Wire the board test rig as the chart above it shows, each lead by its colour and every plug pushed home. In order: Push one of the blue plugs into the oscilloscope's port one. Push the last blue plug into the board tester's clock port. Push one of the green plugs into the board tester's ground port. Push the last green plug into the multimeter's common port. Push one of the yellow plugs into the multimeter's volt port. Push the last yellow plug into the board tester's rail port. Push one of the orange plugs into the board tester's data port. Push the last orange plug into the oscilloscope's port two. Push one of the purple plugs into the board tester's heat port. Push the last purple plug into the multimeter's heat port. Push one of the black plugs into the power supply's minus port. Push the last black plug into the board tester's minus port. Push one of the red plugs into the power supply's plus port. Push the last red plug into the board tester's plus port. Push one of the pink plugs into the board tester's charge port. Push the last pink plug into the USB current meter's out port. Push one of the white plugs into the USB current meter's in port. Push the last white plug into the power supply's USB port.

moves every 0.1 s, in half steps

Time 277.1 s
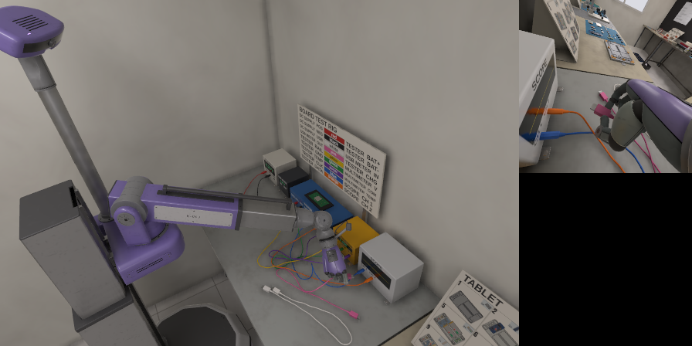C535 R546757439529596500497501400000t518534604i518560604m507533570r492528565l483531557e506702463

R445502629504484500500t503519488i503481487r500501498
R445502629504484500500t503520486i504481486
R445502629504484502500i504481487
R446502627504484502500
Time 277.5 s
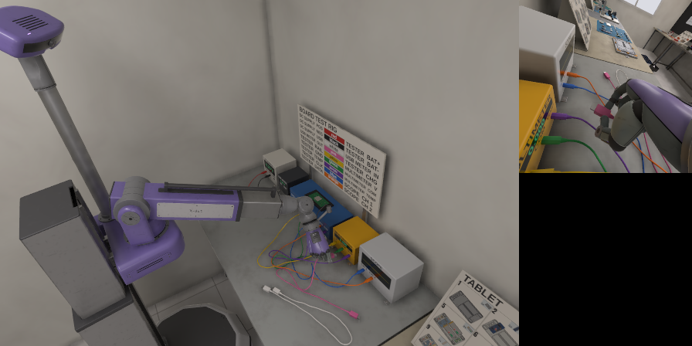C535 R535757464529596505508502400000t517534604i519560604m507533570r492529564l483531557e493702481

R447502630505484503500
R447502630506486501500
R445502629504484500500
R446502627504484502500
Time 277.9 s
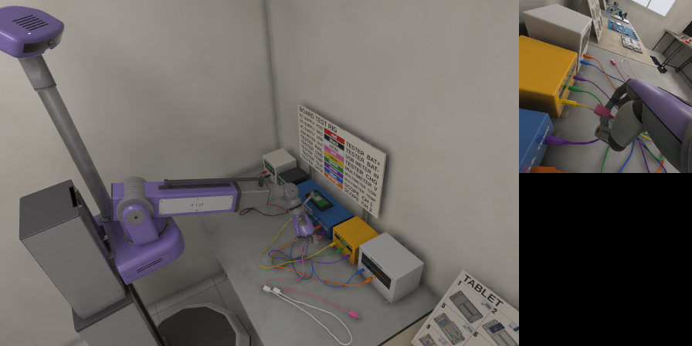C535 R525757489528595510518505402000t518534604i519560604m507533570r492529564l483531557e482701499

R446502627504484502500
R447502630505484503500
R446502627505484503500
R447502630505484503500
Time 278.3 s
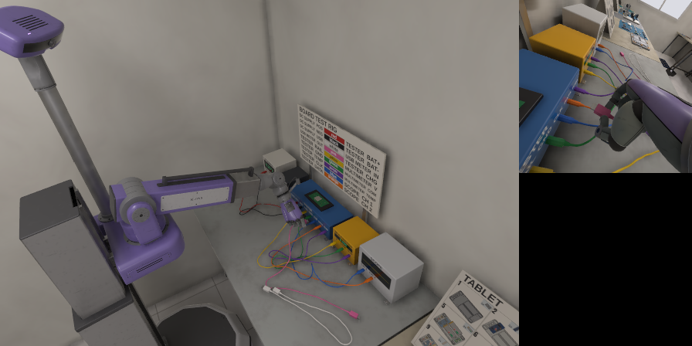C535 R515758514526595514528507404000t518534604i519560604m507533570r492529564l483531557e471701517

R447502630504484502500
R448502628504484502500
R446502627504484502500
R447502625505484503500
